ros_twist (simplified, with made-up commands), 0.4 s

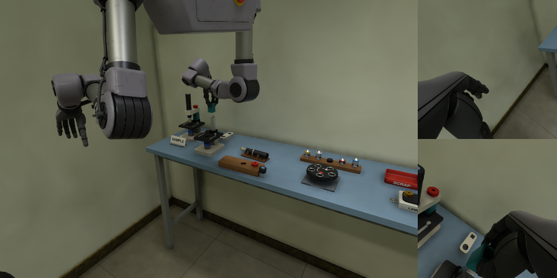R 337 -351 243, 0 0 -100, 16 -99 0, 24, tips 15 27 124, 22 66 125, 5 66 125, -12 43 55, -28 40 50. L 330 301 256, 0 -1 -100, -99 14 -1, 96, tips 15 12 123, 26 -105 124, 5 -106 125, -16 -106 122, -40 -102 103. Base. Camera -570 547 561, 67 -64 -37, -70 -71 -4

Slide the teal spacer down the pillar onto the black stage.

right_twist: {linear: {x: -0.015, y: 0.002, z: -0.003}, angular: {x: 0.00, y: -0.01, z: 0.02}}
right_gripper: {position: 0.009}
right_thumb: {thumb_x: 0.000, thumb_y: 0.000, thumb_z: 0.000}
right_index: {index_x: 0.000, index_y: 0.000, index_z: 0.000}
right_middle: {middle_x: 0.000, middle_y: 0.000, middle_z: 0.000}
right_ring: {ring_x: 0.000, ring_y: 0.000, ring_z: 0.000}
right_little: {little_x: 0.000, little_y: 0.000, little_z: 0.000}
left_twist: {linear: {x: 0.000, y: 0.000, z: 0.000}, angular: {x: 0.00, y: 0.00, z: 0.00}}
left_gripper: {position: 0.096}
left_thumb: {thumb_x: 0.000, thumb_y: 0.000, thumb_z: 0.000}
left_index: {index_x: 0.000, index_y: 0.000, index_z: 0.000}
left_middle: {middle_x: 0.000, middle_y: 0.000, middle_z: 0.000}
left_ring: {ring_x: 0.000, ring_y: 0.000, ring_z: 0.000}
left_little: {little_x: 0.000, little_y: 0.000, little_z: 0.000}
cmd_vel: {linear: {x: 0.000, y: 0.000}, angular: {z: 0.000}}
